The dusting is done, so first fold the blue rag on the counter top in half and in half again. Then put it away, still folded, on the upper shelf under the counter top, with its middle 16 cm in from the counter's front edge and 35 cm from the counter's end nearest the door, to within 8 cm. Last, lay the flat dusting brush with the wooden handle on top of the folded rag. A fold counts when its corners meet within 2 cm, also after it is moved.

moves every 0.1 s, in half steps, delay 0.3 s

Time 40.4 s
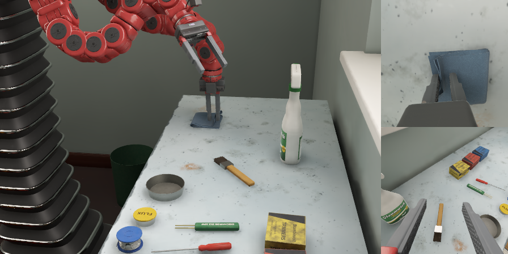C525 R512594544545560433415504447059e443582584 L515664616504600499402504517016e469584641

R496496503500500500500 L524492496498500488500
L522482496498500490500
L514468500
R498498500 L508454501499500496500
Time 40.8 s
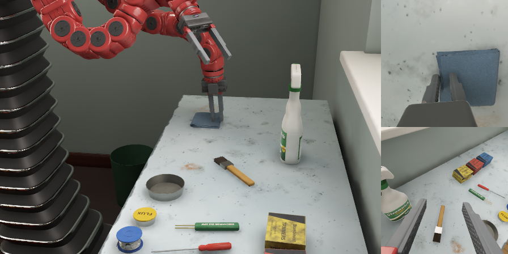C525 R515591545546560434418500443059e446580584 L518664615509600498402509517016e470585641

L504460499
L500476500
hold
hold
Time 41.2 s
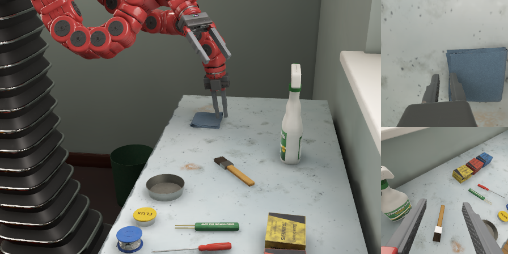C525 R515590546545560434418500443059e446579584 L522659615514599498402514517016e469584641

hold
hold
hold
R497496505
